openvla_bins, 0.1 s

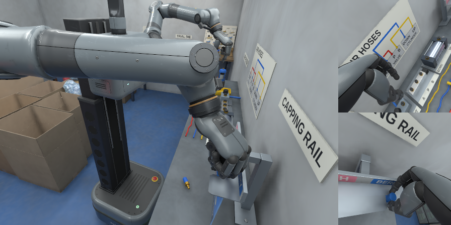R 117 126 382, -4 86 51, 64 42 -65, 5, tips 15 31 123, 25 60 124, 6 44 70, -13 40 62. L 272 -287 922, -4 86 51, -75 -37 56, 13, tips 17 -26 124, 25 -67 125, 6 -44 75, -13 -40 67. Base. Camera 1358, 3 -86 -51

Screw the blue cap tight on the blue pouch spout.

128 129 128 126 157 145 0 128 128 128 128 128 128 128 128 128 128 128 128 128 128 128 128 128 128 35 128 128 128 128 128 128 128 128 128 128 128 128 128 128 128
